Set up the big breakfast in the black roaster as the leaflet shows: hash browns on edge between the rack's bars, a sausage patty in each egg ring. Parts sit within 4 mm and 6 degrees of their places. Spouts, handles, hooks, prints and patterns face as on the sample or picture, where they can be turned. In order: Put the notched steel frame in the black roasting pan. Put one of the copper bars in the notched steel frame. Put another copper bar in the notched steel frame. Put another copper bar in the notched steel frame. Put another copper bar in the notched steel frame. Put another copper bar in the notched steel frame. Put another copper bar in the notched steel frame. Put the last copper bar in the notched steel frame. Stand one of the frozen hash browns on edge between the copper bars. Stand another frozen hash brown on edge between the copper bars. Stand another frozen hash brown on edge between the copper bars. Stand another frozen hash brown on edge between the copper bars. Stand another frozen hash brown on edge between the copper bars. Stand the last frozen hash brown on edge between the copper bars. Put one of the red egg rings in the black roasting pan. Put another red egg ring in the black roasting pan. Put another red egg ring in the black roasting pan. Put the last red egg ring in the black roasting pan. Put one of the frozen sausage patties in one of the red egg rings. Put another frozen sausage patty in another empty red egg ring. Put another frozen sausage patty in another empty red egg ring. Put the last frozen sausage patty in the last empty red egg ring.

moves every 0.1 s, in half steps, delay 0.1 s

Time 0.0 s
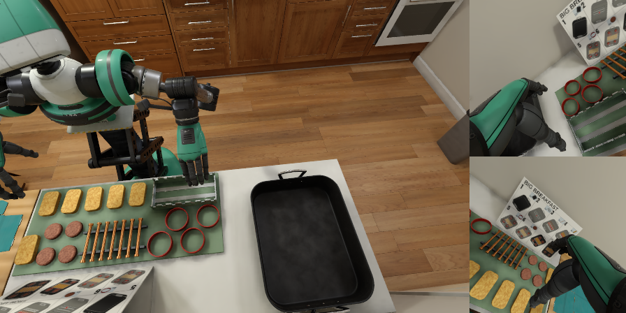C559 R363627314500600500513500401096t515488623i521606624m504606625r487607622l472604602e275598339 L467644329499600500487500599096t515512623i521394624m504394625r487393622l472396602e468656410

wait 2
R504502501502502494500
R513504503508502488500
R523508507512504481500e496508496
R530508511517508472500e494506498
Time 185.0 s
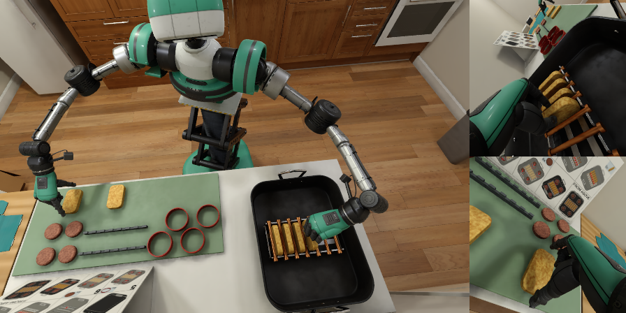C559 R338700321500600499506499400072t515487623i515605624m506544575r490540566l478539560e342652430 L560692292490597477598513513006t515470625i516442626m506455564r489458557l478458551e574654383

R501518501 L499522499
R500514500 L500516500
R500508500
Lt500491497
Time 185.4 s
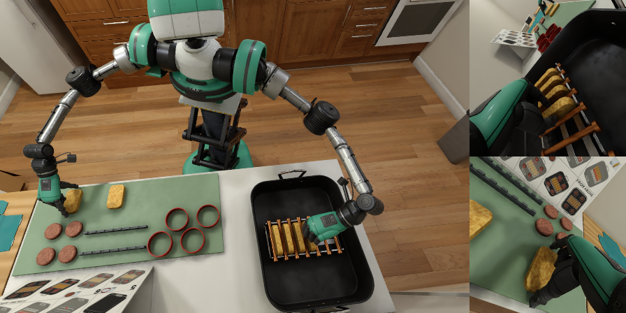C559 R338703321500600499506499400072t515487623i515605624m506544575r490540566l478539560e343654430 L560696292490597477598513513006t515470625i516442626m506455564r489458557l478458551e574655383

hold
R499498501t500507502i500493502 Lt500493498i501507498
Rt500509502i500490502 Lt500498500i500502500
Lt500501500i500499500
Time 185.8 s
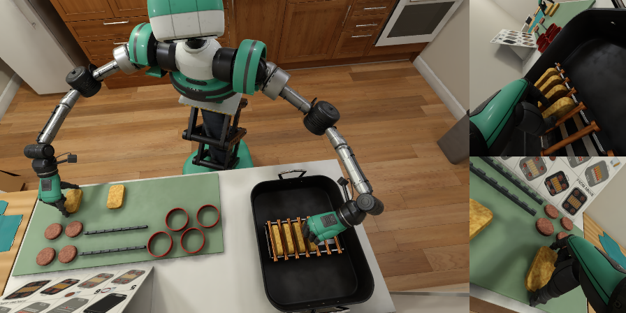C559 R338704321500600499506499400067t515490624i515602625m506544575r490540566l478539560e343654430 L560696292490597477598513513007t515470624i516441626m506455564r489458557l478458551e574655383

Ri500495501m500500499l501501499
Rt500509502i500492502m500500497r500500497l501501498 Lt501502500i500498499
Rt500510502i500491502l501500497 Lt501502500i500497500
Rt500511502i500489502m500500497r500500497l501500497 Lt500504500i499496500
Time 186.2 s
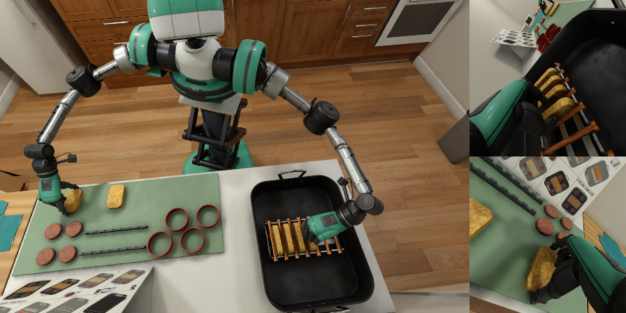C559 R338704321500600499506499400065t515492624i515600625m506544573r490540564l479539558e343654430 L560696292490597477598513513010t515473624i516440626m506455564r489458557l478458551e574655383

Rm500500497r500500497 Lt500502500
Rm500500497r500500497l500500498 Lt500499500m500500501
Li500499500
Rm500500497r500500497l500500498
hold
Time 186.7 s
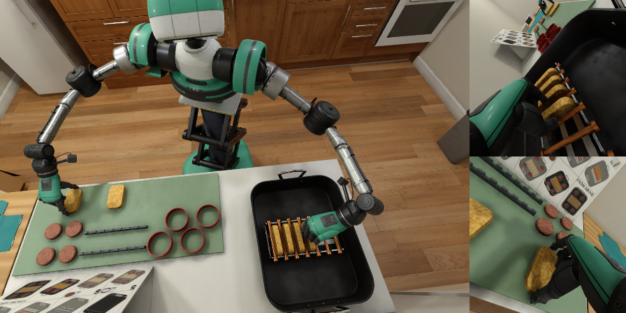C559 R338704321500600499506499400065t516492624i515600625m506544569r490540561l479539555e343654430 L560696292490597477598513513013t515474624i515436626m507455565r489458557l478458551e574655383

Rm500500497r500501498l500501498
hold
Rm500501498r499501499l500501499
hold
R500492500m500501499r500501499l500501499 L500494500
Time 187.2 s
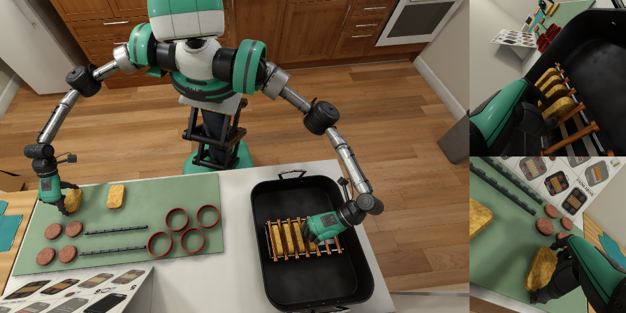C559 R338704321500600499506499400065t516492624i515600625m506545564r490541558l478541552e343654430 L560696292490597477598513513012t515473624i515436626m507455565r489458557l478458551e574655383

R500478500 L501482501
R508464500 L497468503t500504500i500493500m500501503r500501504l500501503
R524458503501500499500 L492460506t500506500i500491500m500501505
R550456504501500496500 L472458513500500503500m500499504l501503504e517480517
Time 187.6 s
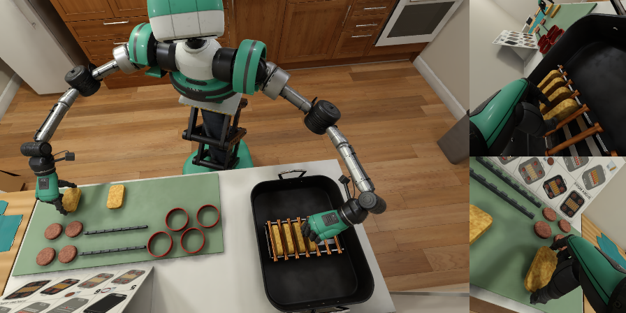C559 R339699321500600499506499400065t515492624i515600625m506545564r490542557l478541552e342653430 L560692292490597477598513513016t515475624i515432626m507456567r490459559l478459553e574654383

R577456507501500490500 L450456523i500498500m500499504r501502504l501501504e526472528
R598458507500502482500 L428454533500502508500m500501505l501501504e529468537
R607462506500504473500 L414456539499506513500m500500502r500501503l500499503e528464538
R609466506499504467500e499496501 L406460542500506516500m500500502r500500502l500500502e525462533
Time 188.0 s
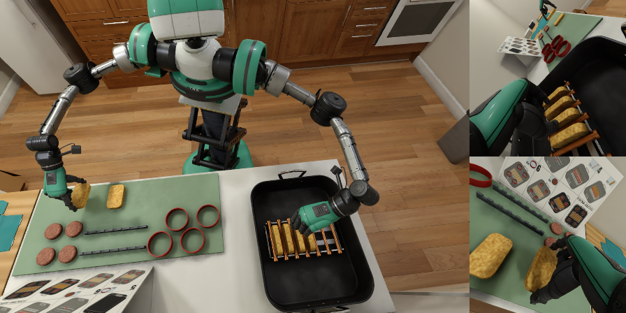C559 R355691323509600499505499400065t515492624i515600625m506545564r490542557l478541552e341651431 L549683297487596477598517513022t515479624i515428626m507456573r491461563l479461558e578649388

R611470508499504465500 L403462543500508518500e520456529
R611468508499504465500 L402462541500508521500r500499501
R612470509499504465500 L402464541499508523500r500499501
R612470509499504465500 L403466543500508521500
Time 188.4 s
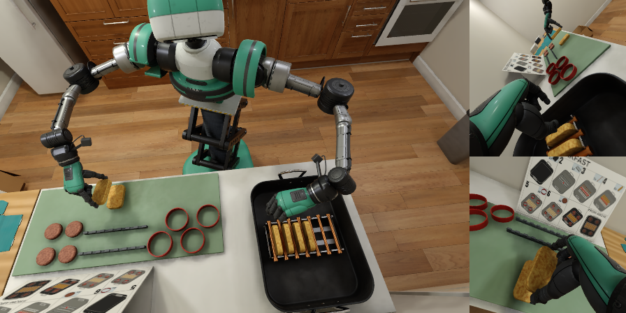C559 R378684324532595498502497400065t515492624i515600625m506545564r490542557l478541552e341651431 L529676305474594478596528508022t515479624i515428626m507456574r490460565l478461559e583640395

R612472509501504463500 L405466541500508521500
R612474506501504463500 L406466540499506523500
R612472506499506465500e509512487 L406466540499506523500
R612474509499506465500e510512485 L406464540499508523500
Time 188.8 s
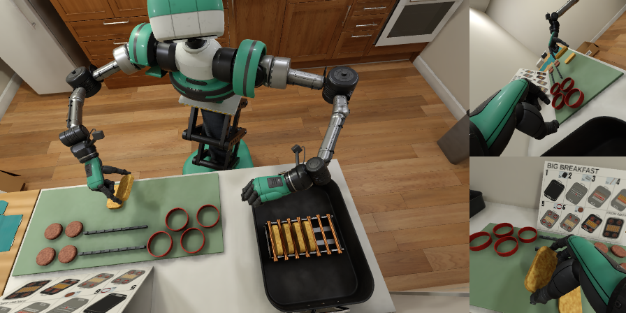C559 R402678326555584497498497400065t515492624i515600625m506545564r490542557l478541552e343654429 L510669313460589479591541503022t515479624i515428626m507456574r490460566l478461559e584631397

R612472509499504465500e512518484 L405464541500508521500
R612474509499504465500e516522476 L405466541500508521500
R614472507499504465500 L406466540500506521500
R608474508498504466500 L405466538498506520500
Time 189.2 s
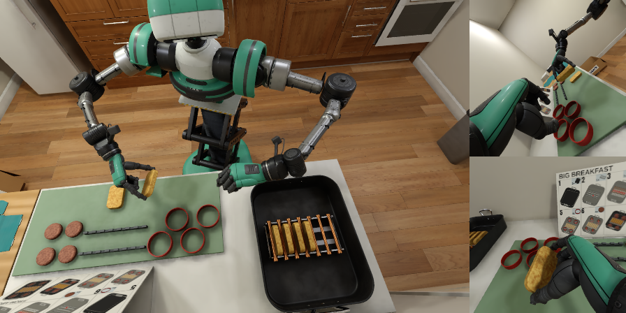C559 R426672327573568494494498400065t515492624i515600625m506545564r490542557l478541552e345657426 L490662321447583481584554498022t515479624i515428626m507456574r490460566l478461559e583636396

R598476507498504469500 L405468538498506520500
R580480507499504475500 L406474537500506516500
R557486505500502482500 L411482531499504510500
R533490502499502489500 L423490523499502507500
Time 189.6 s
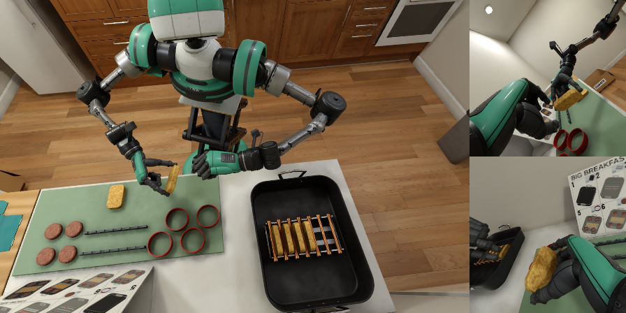C559 R445667329585553492491499400065t515492624i515600625m506545564r490542557l478541552e350663420 L470656329437576483578563495022t515479624i515428626m507456574r490460566l478461559e579651390

R513496501 L444500515
L468504506e488510487
hold
hold
